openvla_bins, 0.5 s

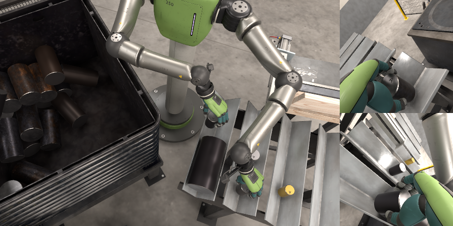R 175 19 1063, -15 62 77, 91 39 -13, 43, tips 17 20 124, 21 78 126, 3 77 126, -12 71 122, -27 73 109. L 302 304 1054, -5 43 90, -70 -66 27, 43, tips 15 -20 124, 21 -78 125, 3 -77 125, -12 -71 122, -28 -88 110. Camera 1492, 5 -43 -90

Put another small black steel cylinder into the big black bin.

52 92 84 131 142 160 75 128 128 128 128 128 128 128 128 128 128 128 128 128 128 128 128 128 128 128 128 128 73 128 128 128 128 128 128 128 128 128 128 128 128 128 128 128
